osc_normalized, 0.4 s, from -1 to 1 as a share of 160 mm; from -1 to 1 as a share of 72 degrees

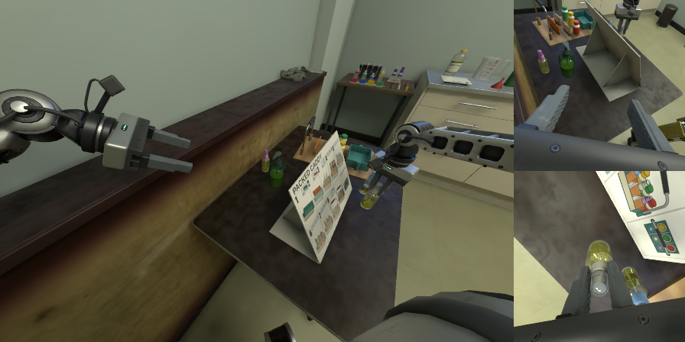R 361 -539 97, 0 0 -100, 97 26 0, 21. L 452 21 312, 1 -85 -52, -100 1 -5, 75. Base. Head -19 41. Camera 120 -27 526, 71 -25 -66, -33 -95 0

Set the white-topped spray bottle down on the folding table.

[0.000, -0.002, -0.039, 0.000, 0.000, 0.000, 1.00, 0.000, 0.000, 0.000, 0.000, 0.000, 0.000, -0.36, 0.000, 0.000, 0.000, 0.000, 0.000]
